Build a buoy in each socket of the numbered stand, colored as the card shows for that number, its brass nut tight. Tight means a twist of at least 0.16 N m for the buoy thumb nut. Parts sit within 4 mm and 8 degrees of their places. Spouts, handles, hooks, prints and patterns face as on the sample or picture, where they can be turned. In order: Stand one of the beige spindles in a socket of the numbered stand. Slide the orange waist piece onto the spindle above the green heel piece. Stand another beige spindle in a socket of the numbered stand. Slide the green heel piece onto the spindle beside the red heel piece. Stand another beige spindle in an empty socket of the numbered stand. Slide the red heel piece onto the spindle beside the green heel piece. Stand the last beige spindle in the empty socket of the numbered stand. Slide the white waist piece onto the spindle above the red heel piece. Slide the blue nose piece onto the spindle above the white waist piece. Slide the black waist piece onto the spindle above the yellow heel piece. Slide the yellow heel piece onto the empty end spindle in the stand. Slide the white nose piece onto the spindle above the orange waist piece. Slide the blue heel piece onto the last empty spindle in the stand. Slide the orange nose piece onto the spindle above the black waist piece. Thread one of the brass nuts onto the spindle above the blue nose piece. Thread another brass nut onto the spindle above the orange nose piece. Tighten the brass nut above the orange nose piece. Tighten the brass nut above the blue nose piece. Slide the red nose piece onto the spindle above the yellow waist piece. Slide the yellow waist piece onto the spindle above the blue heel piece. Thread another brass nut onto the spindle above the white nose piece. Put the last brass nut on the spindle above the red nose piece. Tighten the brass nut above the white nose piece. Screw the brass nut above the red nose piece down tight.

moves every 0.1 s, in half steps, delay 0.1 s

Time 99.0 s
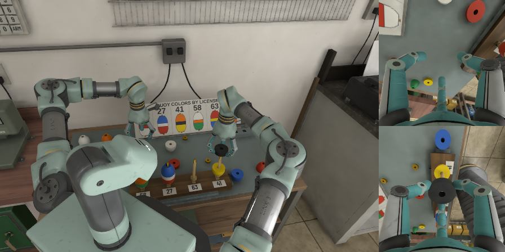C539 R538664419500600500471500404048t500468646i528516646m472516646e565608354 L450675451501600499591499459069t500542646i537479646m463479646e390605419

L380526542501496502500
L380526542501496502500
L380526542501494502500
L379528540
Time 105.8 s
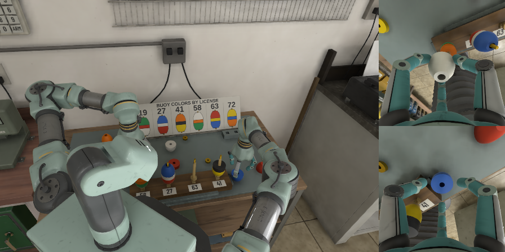C539 R562699424500600500556500417068t500458646i536521647m464521647e568629354 L455664405500600500593500536048t500532646i528484646m472484646e386606418

hold
hold
hold
hold
hold
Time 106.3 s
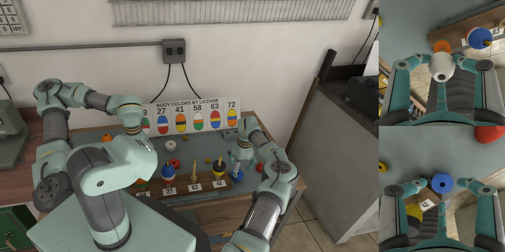C539 R562699425500600500556500417068t500458646i536521647m464521647e567629354 L458664402500600500592500539048t500532646i528484646m472484646e390606419

hold
L502498499
hold
hold
L500498497
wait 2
R500512497 L499514496
R500526497 L500528497e505510504
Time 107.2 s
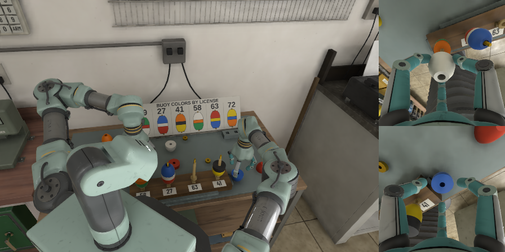C539 R562699425500600500556500417068t500458646i536521647m464521647e568629354 L458664403500600500592500539048t500532646i528484646m472484646e390606420

R499540496 L500538497
R499540496 L502538499
R499534496 L502548496
R499522496t500504501i497498500m504498500 L501560494
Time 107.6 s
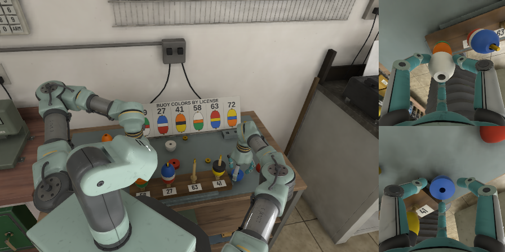C539 R562706425500600500555500417068t500458646i536521647m464521647e567633355 L458671403500600500592500539048t500532646i528484646m472484646e390608420

Rt500511501i491494500m510494500 L499560496
R499502496501498502500t500508498i489493497m512493497 L499552496
Rt500503500i498499500m502499500 L500534497
Rt500505499i495498499m505497499 L500522497
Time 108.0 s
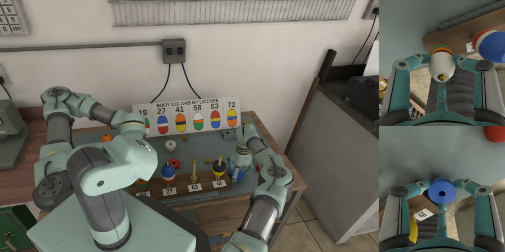C539 R562708425500600500556500417052t500466646i530517646m471517646e566635355 L458682403500600500592500539048t500532646i528484646m472484646e391614422

R500496497500500500500t500517495i482490494m519490493
Rt500529488i467481483m533481482
Rt500532485i462478477m538478476
Rt500528487i466480480m533479480
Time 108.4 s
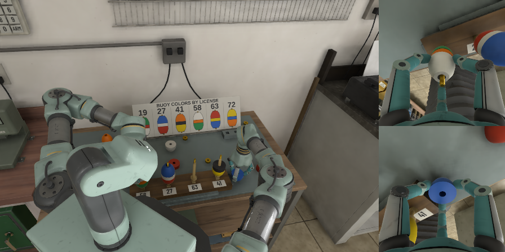C539 R562708425500600500556500417048t500469646i529516646m473517646e566635355 L458684402500600500592500539048t500532646i528484646m472484646e391616422

Rt500524490i469482484m530481484
Rt500522491i472484486m527482486
Rt500521492i473485487m525483487 Li472517485m527517486
Rt500520492i474486488m524484488
Rt500519493i475486489m524485489
Ri476487489m523485489
Rt500518493 L500496497
Ri476487490 L500494497
Rm522485490
L502496496
L502500496
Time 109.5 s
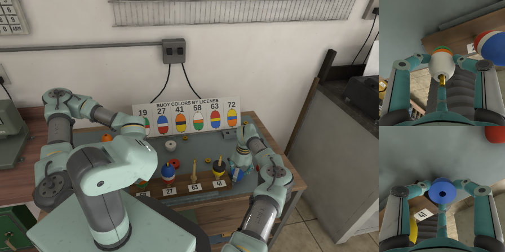C539 R562708425500600500556500417049t500469646i529517646m472517646e566635355 L458683403500600500592500539048t500532646i528484646m472484646e391615422

L502502496
L500502497
hold
R499498496
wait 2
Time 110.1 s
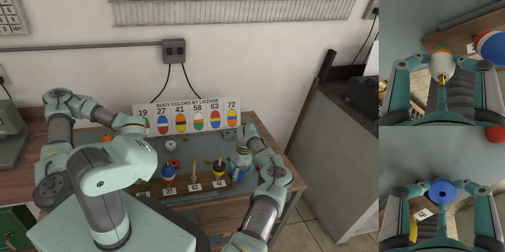C539 R562708425500600500556500417049t500469646i529517646m472516646e566635355 L458684402500600500592500539048t500532646i528484646m472484646e392616422

hold
R499476496 L500502497500498500500t500488496i485509494m515509494
R499450496500502500500 Lt500500499i499500500m501500500
R498412497500506500500 Lt500501500i501499500m499499500
R494390495500506500500 L499498496t500502500i502499500m498499500
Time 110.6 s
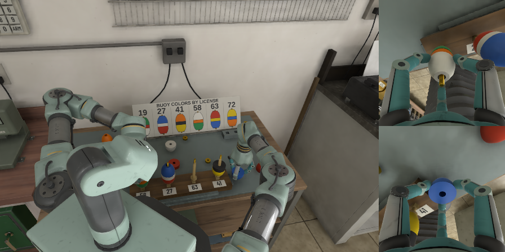C539 R562703424500600500556500417049t500469646i529517646m472516646e567633355 L458684402500600500592500540051t500533646i530483646m471483646e392616422

R491374494500506500500 L498478497t500503500i502499500m497499500
R484370491500506500500 L499454498t500508500i507496500m493496500
R476368490500508500500 L497424502t500512501i510494501m490495501
R465370488500508500500 L491408511t500504501i504498501m496498501
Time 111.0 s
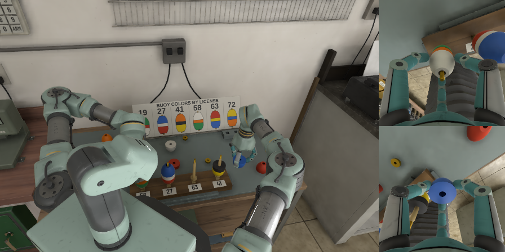C539 R560682424500600500552500415049t500469646i529517646m472516646e568619354 L458680403500600500592500540062t500539646i534481646m467480646e391614422

R451378485500506500500 L472416534
R434388482500506500500 L455442558t500498500i498501500
R415406479500506500500 L438480579
R398426476500508500500 L430506592e434516465
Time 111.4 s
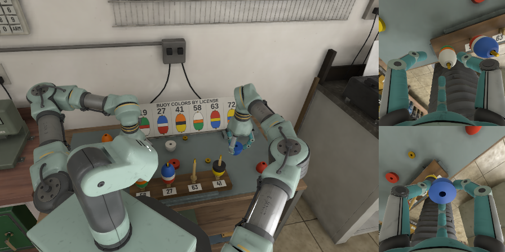C539 R551661422500600500548500412049t500469646i529517646m472516646e566605352 L453667410500600500592500540068t500542647i537479647m464479647e384609418

R386456472498506501500 L428526596
R379482470498506501500 L430536595
R379510470498506501500e470514521 L431542594
R386524472500508500500 L431544594
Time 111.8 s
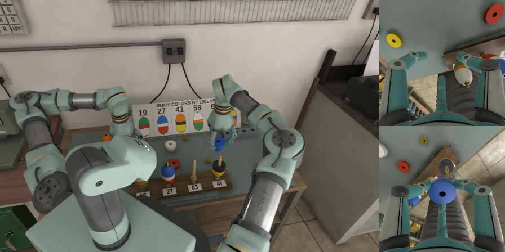C539 R530653418500600500545500411049t500469646i529517646m472516646e561598353 L440672427500600499592500540068t500542647i536479647m464479647e372613411

R407528475 L430544592
R429522481501504502500 L430542592
R454514486i476487489m523486489 L430542592
R473508489501502502500 L432540591
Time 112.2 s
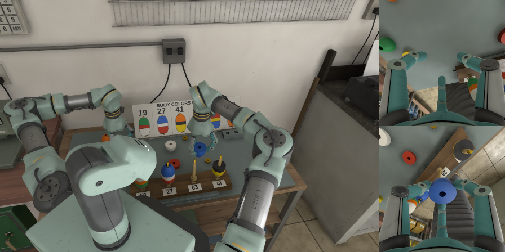C539 R514658414500600500542500409049t500469646i529517646m472516646e557601357 L427680444500600499592500540068t500542647i536479647m464479647e367618408

L432542591
R498498497 L430542592
L431542594
L430542592e537502528
